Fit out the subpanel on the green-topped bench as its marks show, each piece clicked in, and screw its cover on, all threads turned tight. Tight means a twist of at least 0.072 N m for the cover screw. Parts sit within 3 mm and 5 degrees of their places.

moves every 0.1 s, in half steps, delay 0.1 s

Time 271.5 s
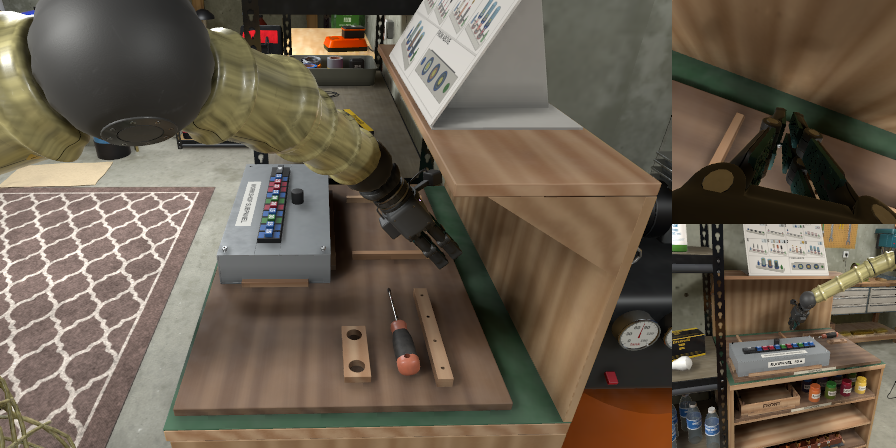C530 R549619434565575508512501401008e466518338

R399500455499486503500e480478420
R401502455499484503500e480486420
R401504455501484502500e479490423
R401510455500486500500e480498426
R406516457500486500500e482506432
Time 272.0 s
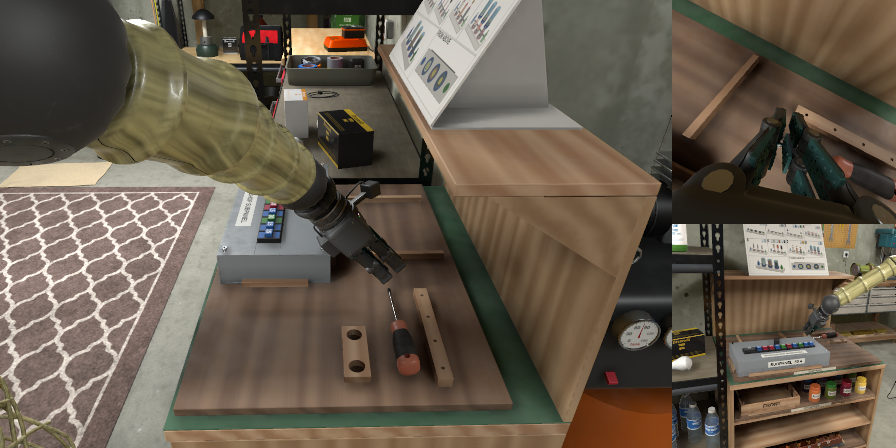C530 R522620422563576517526500403008e460512316

R425522467500488500500e488512449
R447526476500492500500e494516466
R472524487e499514485
R488518496e502512495
R496512501
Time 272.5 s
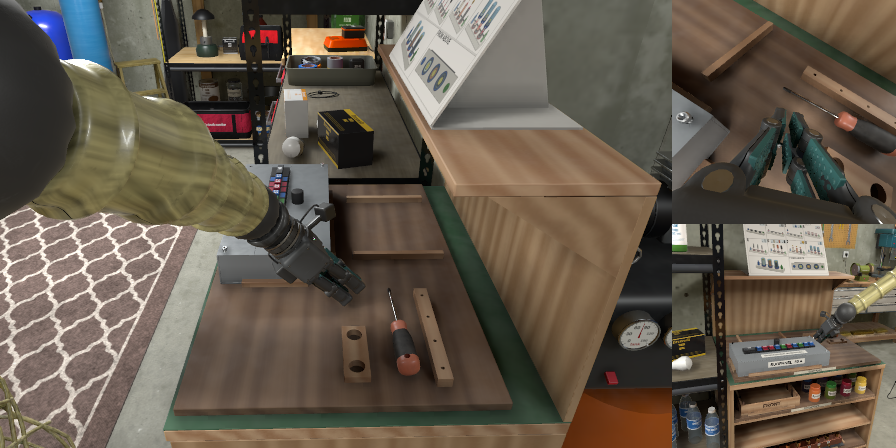C530 R507625415562575522533500406008e458515303

R499510503
R500508500
R500504500
R498502501
hold
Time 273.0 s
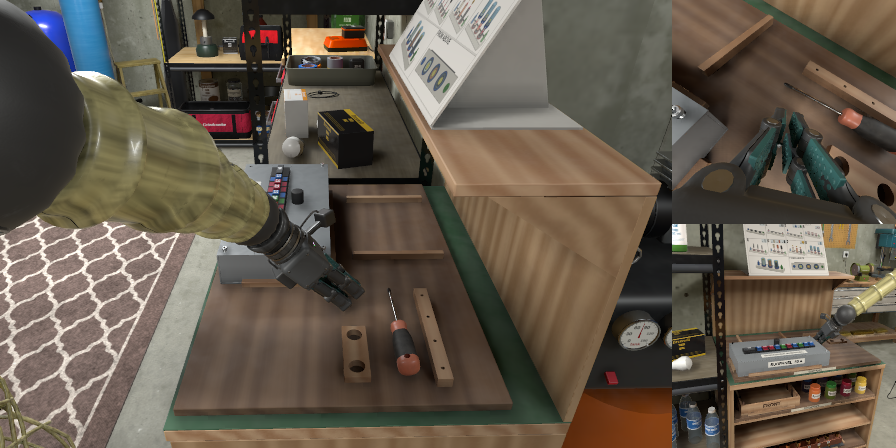C530 R507627415562575522533500406008e458517304

hold
hold
hold
R501500502500500500517
hold
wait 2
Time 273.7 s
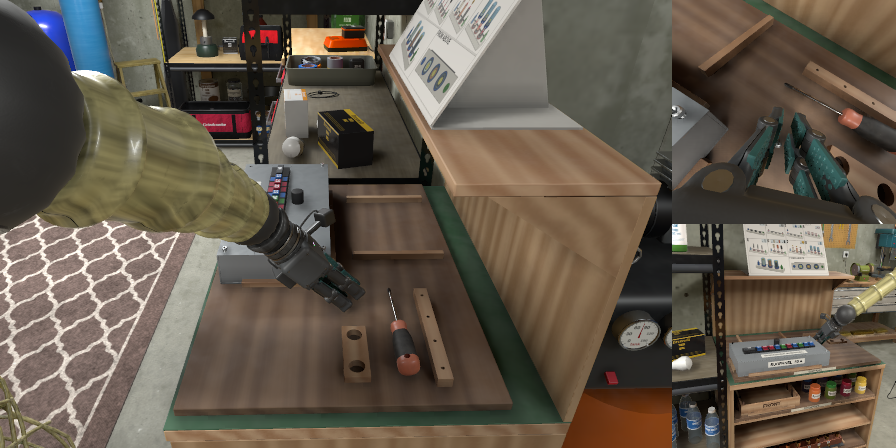C530 R507627415562575522533500406023e458517304

hold
hold
R498488501
R498476501501502502500
R498470501506512506500
R496474501515522514500
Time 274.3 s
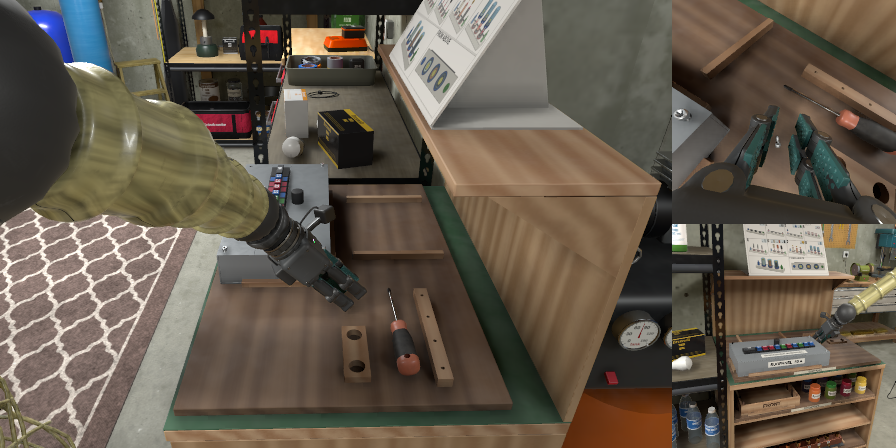C530 R507625415562576522532501405025e457515303

R496484499524534519500e496512478
R495490498528546524500e501522478
R494494496528550526500
R493496498528552526500
R493498498528554524500
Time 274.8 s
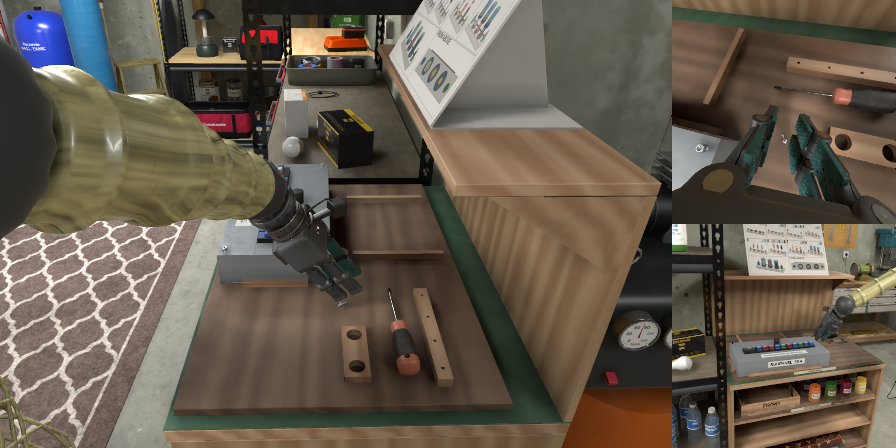C530 R506621414554582519497524403025e457517299

R493498498526554525500e503520490
R494498500524554525500
R493500498521554524500
R493500498521554522500e503514497
R493500498521556522500
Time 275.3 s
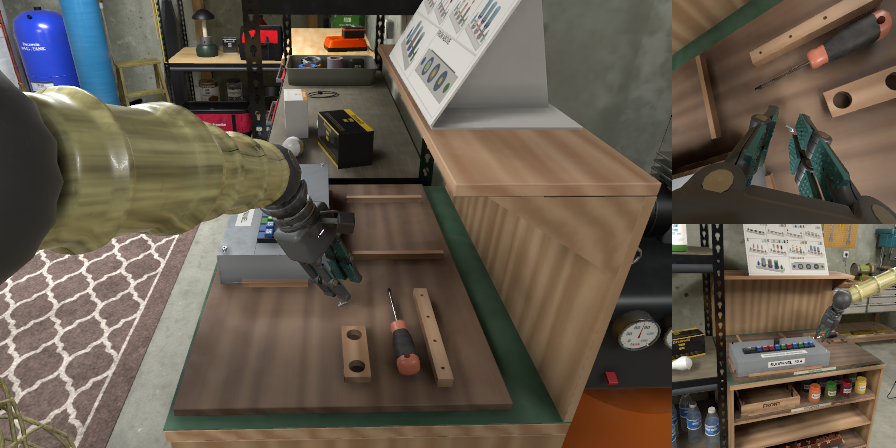C530 R504621413542589515445539426025e457521297

R493500498518556521500
R495500498516558522500e505510502
R493500498514560522500
R493500498512558521500
R493498498511560519500e505506507
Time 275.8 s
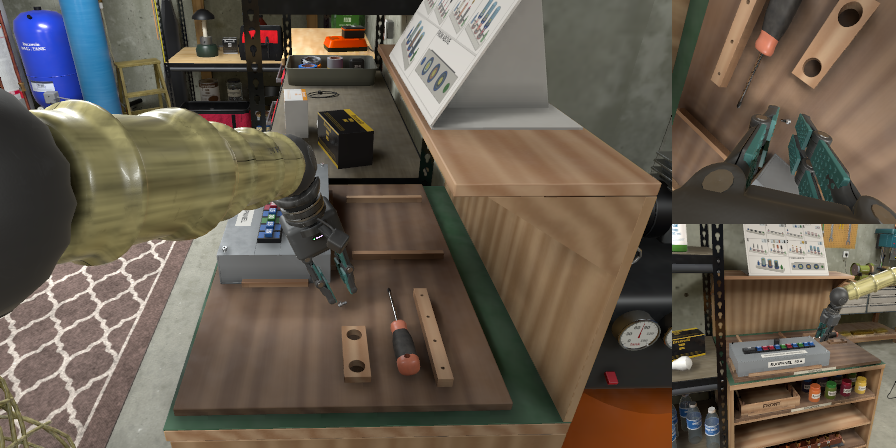C530 R503621413530595511409532474025e458524297

R493498498511560519500
R493500498509560518500
R493500498507562519500e505504509
R491502499504562518500
R492504496504562518500
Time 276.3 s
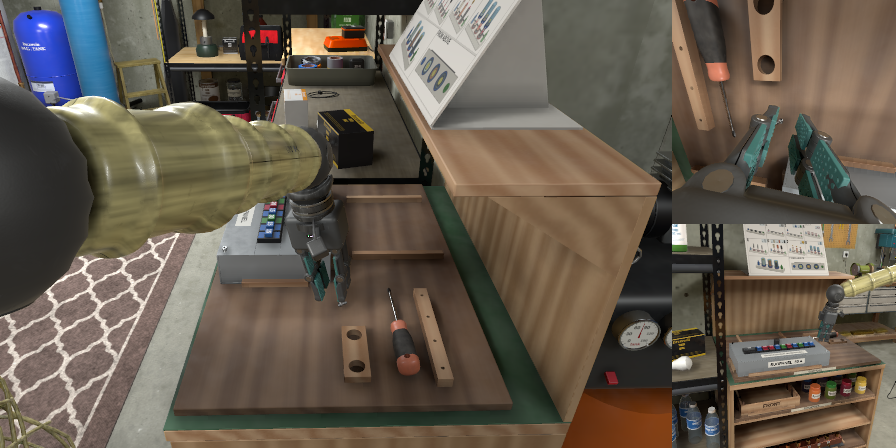C530 R501621412518598507406515530025e460525299

R493504498502560516500e504500511
R493504498500558517500
R496508499498550513500
R496508499499538509500
R496510499499524504500e504508505
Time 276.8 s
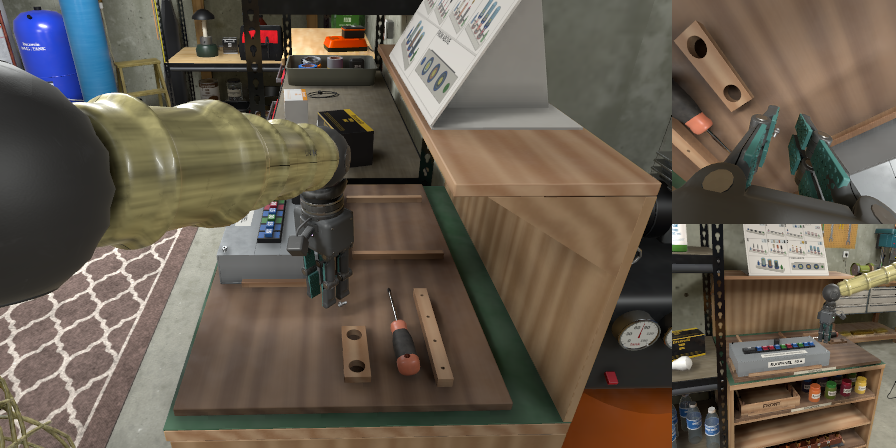C530 R499623411505600502434502575025e461525303

R497510499499512503500
R500508500
hold
R496500501
hold
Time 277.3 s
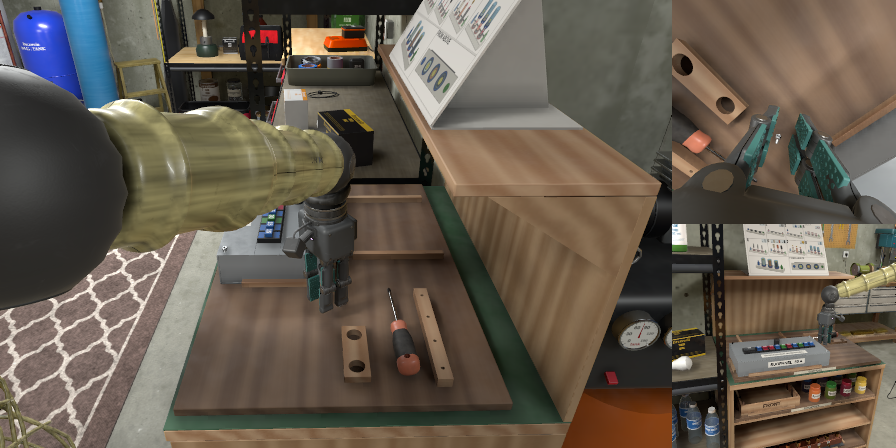C530 R499625411502600501444500583025e461526304

hold
R501500502
hold
hold
R500500500500498500500
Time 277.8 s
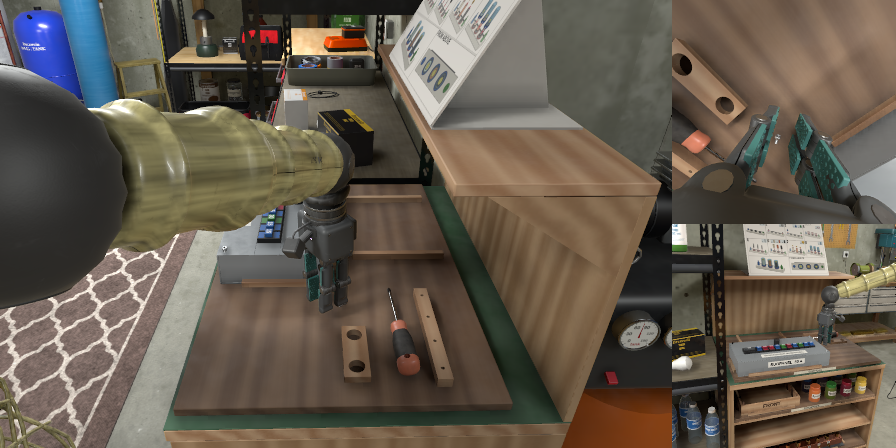C530 R499625411502600501444500583025e461526304

R502504499500496500500
R504512501502494499500
R506518500502492499500
R504522499500494500500
R500522500
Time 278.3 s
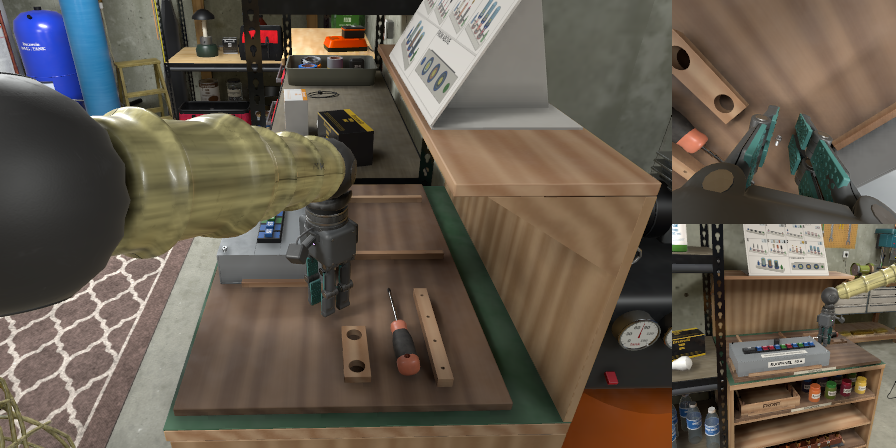C530 R500627411502600502440500580025e462527304

R499516503
R501508502
hold
hold
R501506502502500499490
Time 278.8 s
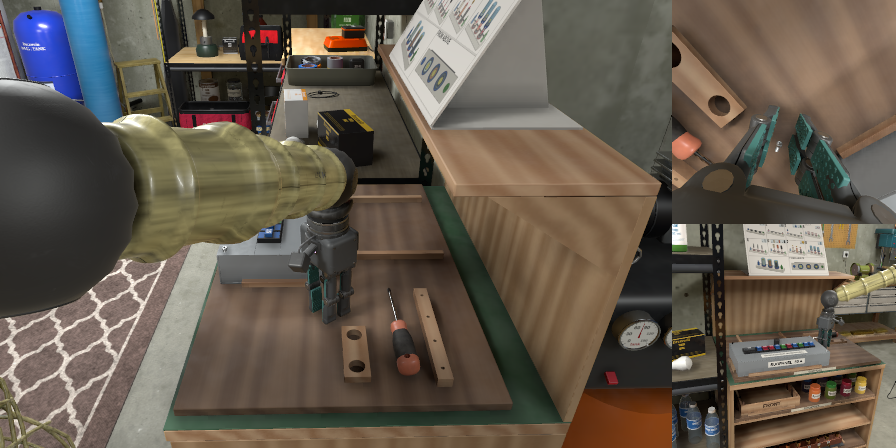C530 R500630411502600501439500579025e462528305

R501506502502500499490
R499506503502500499476
hold
R499504503
hold
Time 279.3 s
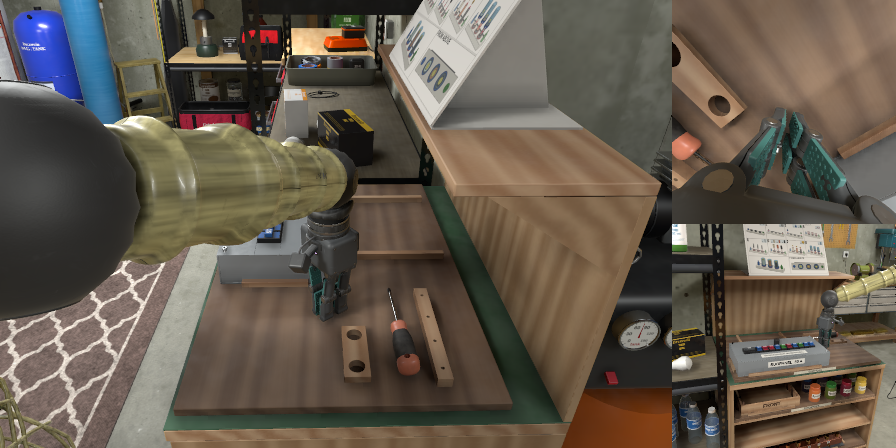C530 R500631411502600502439500579008e462528305

hold
hold
R498492501
R499474503e496498489
R501444502
R497426503499496498500
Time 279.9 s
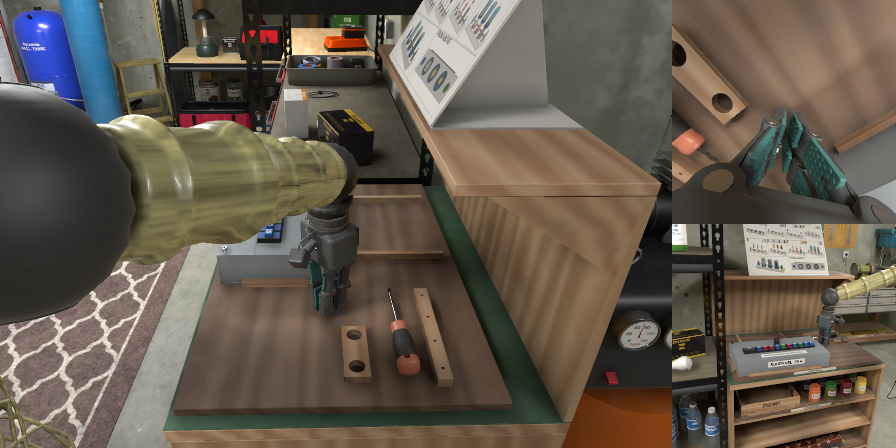C530 R500627411502600502439500579008e462528304

R491420518502486495500
R483428536503474490500e492474501
R477442555505460483500e497480510
R471456568507450478500e498476520
R465470576506444475500e503482527
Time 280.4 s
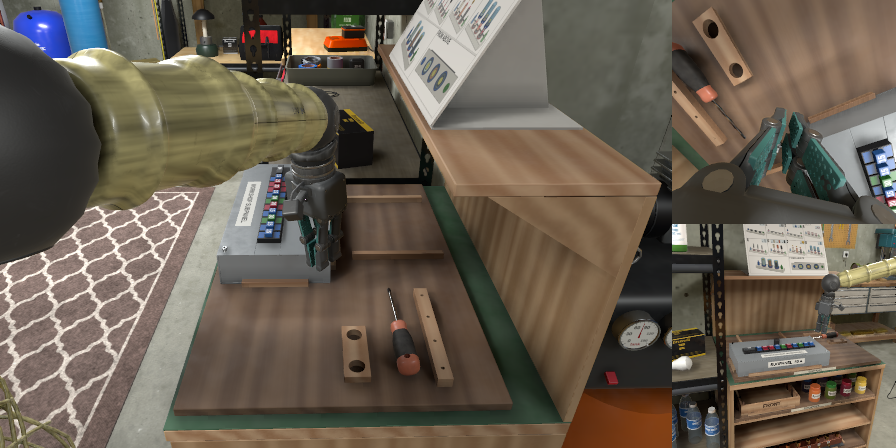C530 R497609419511599507422504563008e460520303

R464480577503444473500
R465488576503444471500
R465492576502444470500e506484540
R465496574500446470500e507488544
R465498574495448468500e507484550
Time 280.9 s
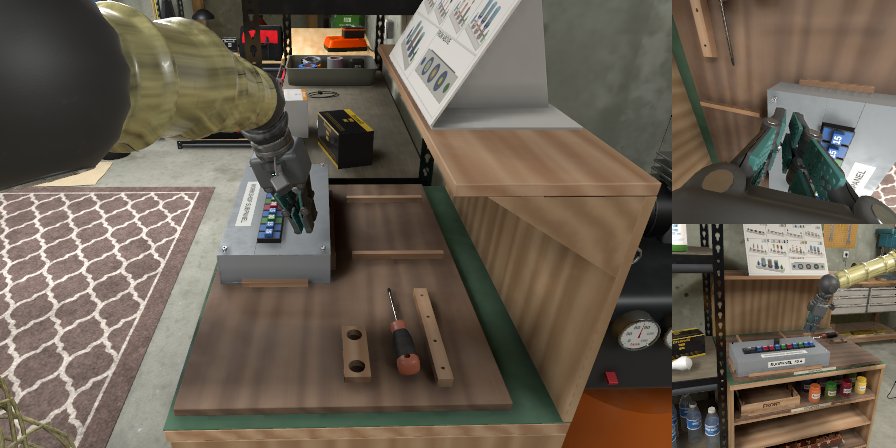C530 R487604440530593519405527516008e461515313

R467498575492448467500e505480562
R465498576492448465500e504480566
R465498574491450463500e501478570
R465500574489452464500e499478575
R465500574487454462500e495476582
